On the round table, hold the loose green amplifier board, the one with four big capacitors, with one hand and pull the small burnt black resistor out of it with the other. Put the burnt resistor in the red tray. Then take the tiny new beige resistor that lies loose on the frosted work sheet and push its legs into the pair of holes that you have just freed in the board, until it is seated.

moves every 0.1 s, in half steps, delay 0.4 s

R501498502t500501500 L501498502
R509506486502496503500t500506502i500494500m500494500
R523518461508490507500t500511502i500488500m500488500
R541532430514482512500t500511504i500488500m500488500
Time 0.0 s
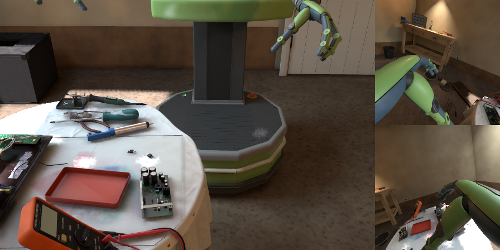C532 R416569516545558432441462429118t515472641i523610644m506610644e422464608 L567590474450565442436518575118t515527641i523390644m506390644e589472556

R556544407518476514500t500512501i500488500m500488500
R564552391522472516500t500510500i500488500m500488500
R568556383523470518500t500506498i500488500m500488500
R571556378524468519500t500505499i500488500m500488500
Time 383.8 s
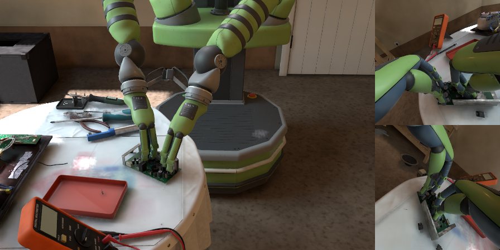C532 R474646446500600492522492403000t515539645i525547645m505546644e447530545 L489643435476597498526508596024t515481647i524444646m506439643e567555529

hold
hold
Rm501500500
hold
Ri499499499
hold
Rt499496499
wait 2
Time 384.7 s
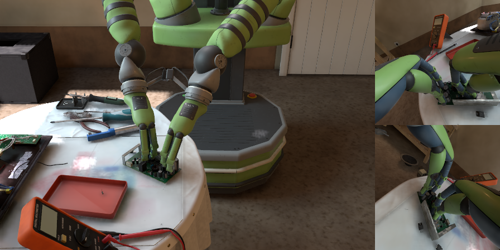C532 R473646446500600492522492403000t516539645i525547645m506546644e447530545 L489643435476597498526508596024t515481647i524445646m506439643e567555529

hold
hold
R501500502498500501500
hold
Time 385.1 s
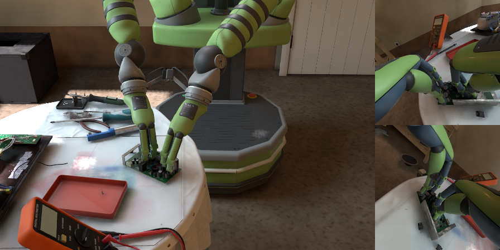C532 R473646446500600492521492403000t516539645i525548645m506546644e447530545 L489643435476597498526508596024t515481647i524445646m506439643e567555529

hold
R500500503498500501500
R500502503497500502500
hold
R501502502497500502500m499500500
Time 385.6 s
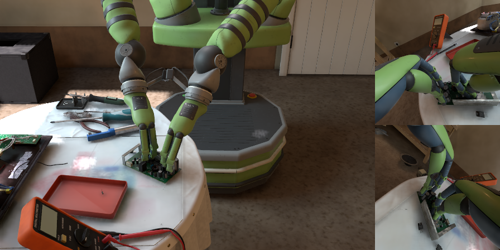C532 R473646446499600491521492403000t516539645i525548645m506546644e445531545 L489643435476597498526508596024t515481647i524445646m506439643e567555529

R501502502497502502500
R501502502495502504500
R498500501
R498500501497500502500
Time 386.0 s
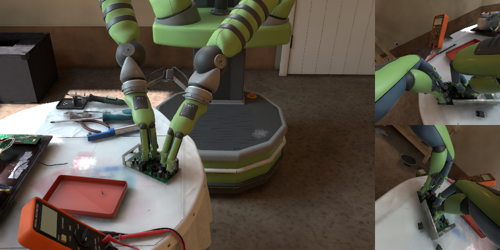C532 R473646446498599490522490403000t516539645i525548645m506546644e442532546 L489643435476597498526508596024t515481647i524444646m506439643e567555529

Rt500497498i500497499m500499500
Rt500498499
Rt500496499i499498500
Rt499494499i499499500m501500500
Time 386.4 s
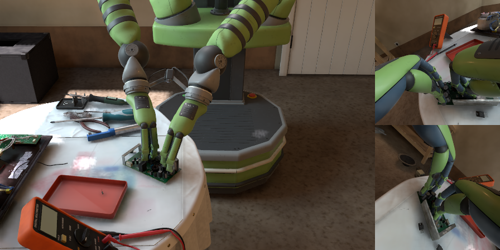C532 R474646446496599487521488403000t515539645i525548645m505546644e438534546 L489643435476597498526508596024t515481647i524444646m506439643e567555529

hold
hold
R500502500
hold
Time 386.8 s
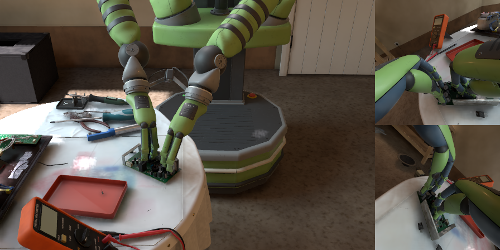C532 R473646446496599487522488403000t516539645i525548645m505546644e438534546 L489643435476597498526508596024t515481647i524445646m506439643e567555529

hold
hold
hold
hold
hold
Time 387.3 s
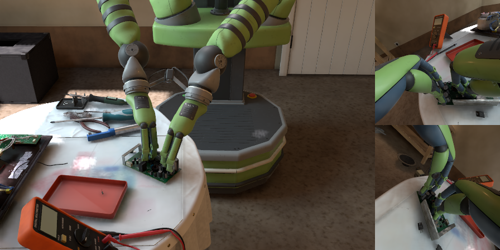C532 R473646446496599487522488403000t516539645i525548645m506546645e438535546 L489643435476597498526508596024t515481647i524445646m506439643e567555529

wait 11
R501500502
Ri499498499
hold
hold
Rt499497499i501504500m500504500
Rt499497500
Ri500502500
Rt499497501i499499499m501504500
Ri499498499m501503500
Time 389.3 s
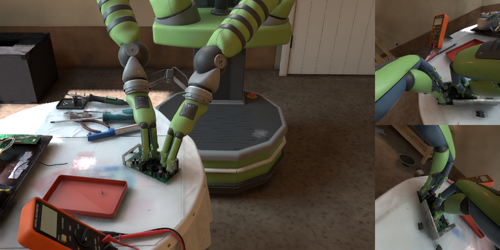C532 R473646446496599487521488403000t516539645i525548645m506546645e438535546 L489643435476597498526508596024t515481647i524445646m506439643e567555529

Rt499498501i499498499
R500502503t499499500i499499499m500501500
Rt499500500m499499500
Rt500502500m499497500
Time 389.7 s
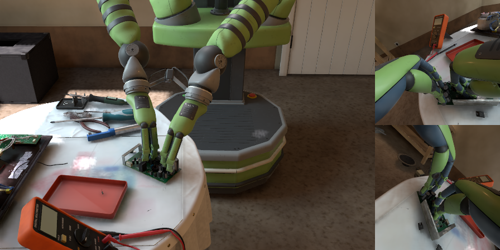C532 R474646446496599487522488403000t516538645i525550645m506549644e438535546 L489643435476597498526508596024t515481647i524445646m506439643e567555529

Rt500503501i499499500
Rt500503500m499497500
Rt500503500m500498500
Rt500504499m500499500
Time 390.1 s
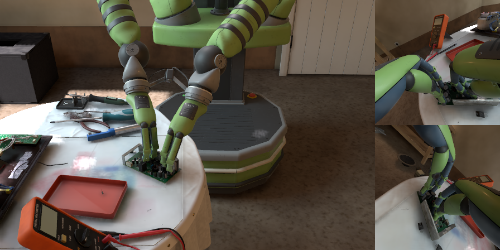C532 R474646446496599487522488403000t515538646i524549644m506550643e438535546 L489643435476597498526508596024t515481647i524445646m506439643e567555529

R500502500m501501500
Rt500503499
R500500500m501501499
R500498500t500503499
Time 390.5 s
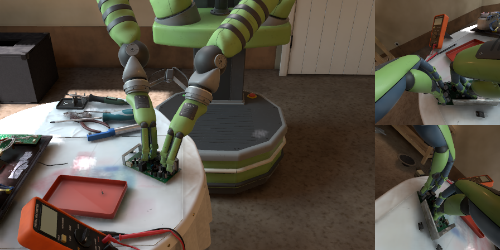C532 R474646446496599487522488403000t515539646i523550644m506548644e438534546 L489643435476597498526508596024t515481647i524445646m506439643e567555529

R501496502m500501499
Rt500502500
R501494502t500500501m499499500
hold
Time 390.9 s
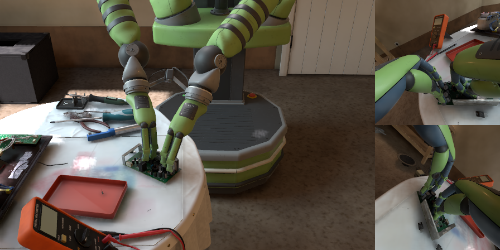C532 R473646446496599487521488403000t516539645i523550644m507549643e438534546 L489643435476597498526508596024t515481647i524445646m506439643e567555529

R502492499
hold
R503492500
R501494502 L502510503
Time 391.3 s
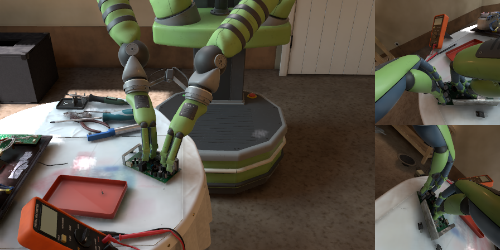C532 R473646446496599487522488403000t515538646i523550644m506549643e438534547 L489643435476597498526508596024t515481647i524445646m506439643e567555529

hold
hold
hold
hold
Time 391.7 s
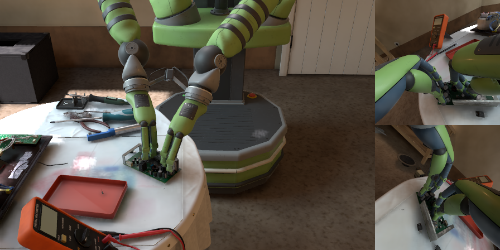C532 R474645446496599487521488403000t515538646i523549644m506549643e439533547 L489643435476597498526508596024t515481647i524445646m506439643e567555529

hold
R500498500
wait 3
R500492500
R498484501
R497480500500500497500
R496482501502500493500e530476500
R494490502506500488500e561466495
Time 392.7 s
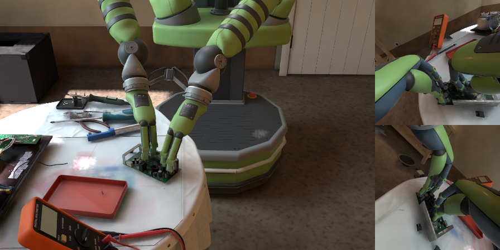C532 R473645446496599487522488403000t515538646i523549644m506549643e439533547 L489643435476597498526508596024t514481647i524445646m506439643e567555529

R490486500507500485500e592460490
R488488497505500484500e613466484
R486482495504500485500e618474485
R486480495504500485500e589488486
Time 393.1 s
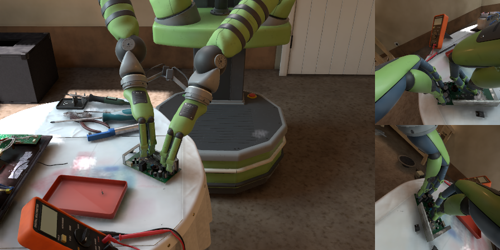C532 R473642446499599489521489403000t515538646i523549644m506549643e443529547 L489643435476597498526508596024t514481647i524445646m506439643e567555529

R489480496502500486500e551498492 Le503514498
R490490500503502490500e521504495
Re508506497
hold
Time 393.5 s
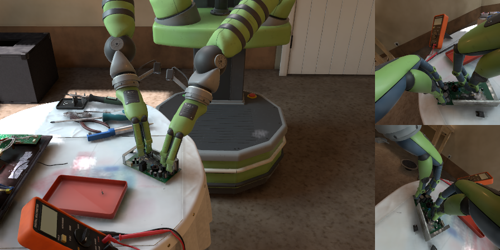C532 R471639445510599492520490403000t515538646i523549644m506549643e460524545 L489643435476597498527508596024t514481647i524445646m506439643e567555529

hold
R501498502
hold
R504498499497500502500t500500499i500495499m500496500
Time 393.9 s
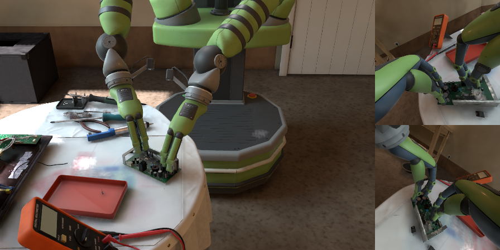C532 R470639445513599493519490402000t515538646i523549644m506549643e463524545 L489643435476597498526508596024t514481647i524445646m506439643e567556529

R507502502492502506500i499497499m500499500e482498503
R510506507489504508500t500501500i499497499
R513508511488504511500t500504500i499497499m500499500
R510508510488504511500e529494499
R514512509488504514500e565496494
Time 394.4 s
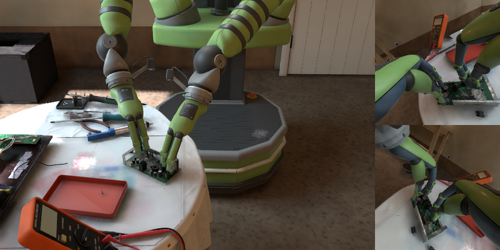C532 R471639445512599491519489403000t515537646i523547644m506547644e462524545 L489643435476597498526508596024t514481647i524445646m506439643e567556529

R509512508486506515500m500499499
R512512509485506516500
R509506506482506516500
R508506504483506515500
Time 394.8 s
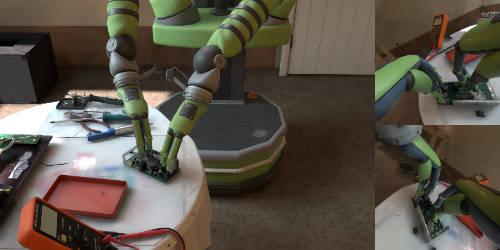C532 R472641446505598483518483403000t515537646i523547644m506547644e465522545 L489643435476597498526508596024t514481647i524445646m506439643e567556529

R505508504488504511500
R505512504493502508500
R502514503
R502510503
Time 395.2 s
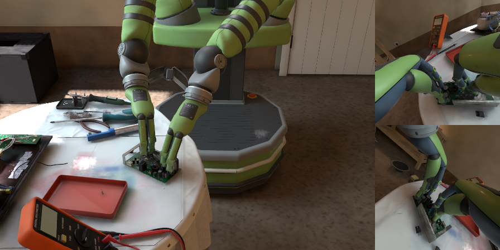C532 R473643446496597474516475405000t515537646i523547644m506547643e483523544 L489643435476597498527508596024t514481647i524445646m506439643e567556529

hold
hold
Lt505462497
R502500499
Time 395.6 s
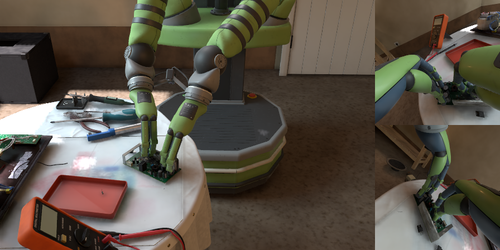C532 R474645447494596473516474405000t515537646i523547644m506547643e489526544 L489643435476597498526508596024t514481647i524445646m506439643e567556529

R502502499
R503502498
R502502499
hold
R500502500
R501502502
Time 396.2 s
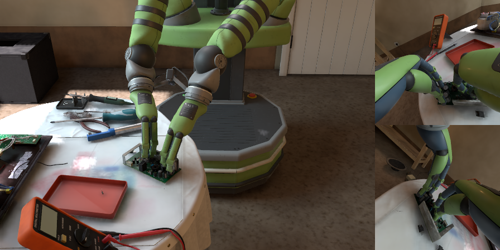C532 R474646446494596472516474405000t515537646i523547644m506547643e490526544 L489643435476597498527508596024t515481647i524445646m506439643e567556529

R501504502
Rt501509499i499494497m500497499
Rt501515498i498490496m500496498
Rt502516498i497490495m500495498
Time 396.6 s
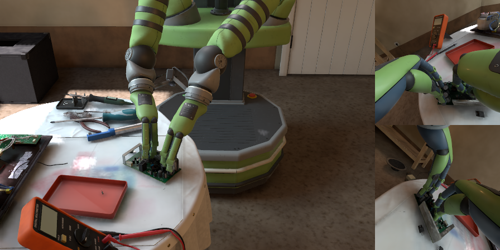C532 R474646446494596472516474405000t515537646i523547644m506547643e490527544 L489643435476597498527508596024t515481647i524445646m506439643e567556529

Rt502516498i497490496
Rt501509499i498494498m500497499
Rt501502500i500498500m500499500
Rt501501499i500498499
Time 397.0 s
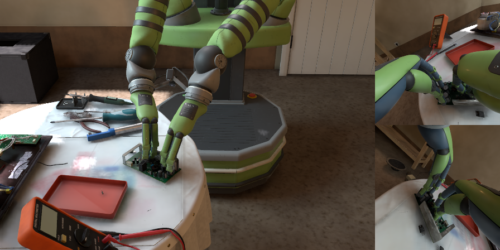C532 R474646446494596472516474405000t514539645i524546644m506547643e490527543 L489643435476597498527508596024t515481647i524445646m506439643e567556529

Ri500498499
Rt500508499i499495498m500497499
Rt500509499i499494497
Rt500507499
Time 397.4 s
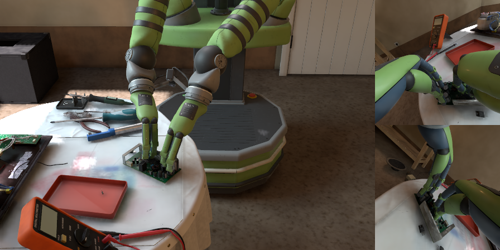C532 R474646446494596472516474405000t514538645i523546645m506547644e490527543 L489643435476597498527508596024t515481647i524445646m506439643e567556529

Rt501505499i499496498
Rt501502499i499498499m500498499
Rt500499500i500500501m500499500
Ri500499500
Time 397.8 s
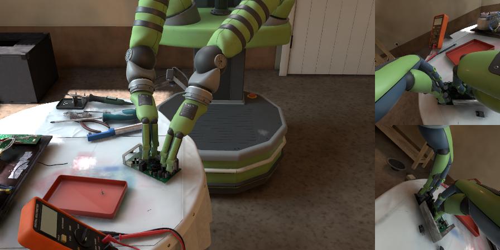C532 R474646446494596472516474405000t514539645i524545644m506547644e490527543 L489643435476597498527508596024t515481647i524445646m506439643e567556529

Rt500502499i499497499m499498499
Rt501506499i498495498m499497499
hold
Rt500502499i499497498m500498499
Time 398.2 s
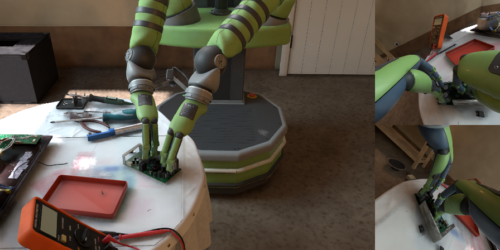C532 R474646446494596472516474405000t514538645i525546645m506547644e490527543 L489643435476597498527508596024t515481647i524445646m506439643e567556529

Rt500500499i500499499m500499499
hold
Rt500502499i499497499m500498499
hold
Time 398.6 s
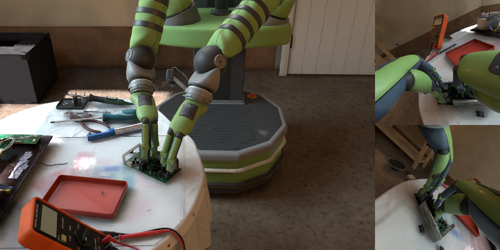C532 R474646446494596472516474405000t514539645i524546644m505546644e490527543 L489643435476597498527508596024t515481647i524445646m506439643e567556529

Rt500501499i499497499
Rt500499499i499498499
hold
Rm500498500
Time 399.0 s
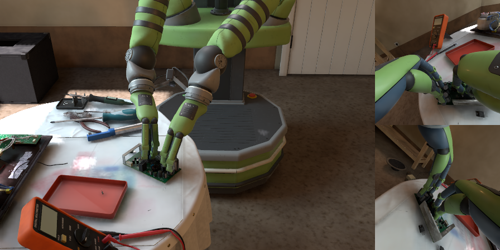C532 R474646446494596472516474405000t514540645i525546644m505547644e490527543 L489643435476597498527508596024t515481647i524445646m506439643e567556529

Rt501500499
hold
Rt500498499i500498499m500499499
hold
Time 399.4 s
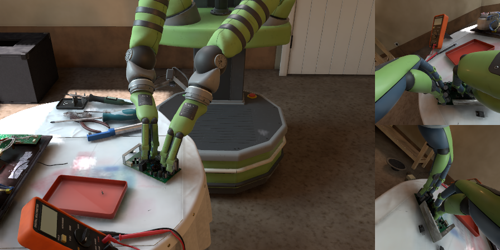C532 R474646446494596472516474405000t514540645i524546644m505547644e490527543 L489643435476597498527508596024t515481647i524445646m506439643e567556529

hold
Rt500499499m500498499
hold
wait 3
Ri499498499
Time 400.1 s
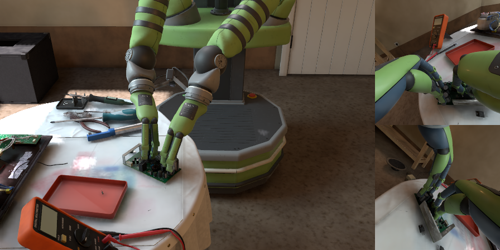C532 R474646446494596472516474405000t514540645i525547644m505547644e490527543 L489643435476597498527508596024t515481647i524445646m506439643e567556529

hold
hold
Rt500500499i499497499
hold
hold
Rt500499499i499498499
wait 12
R500502500
hold
hold
R498502501
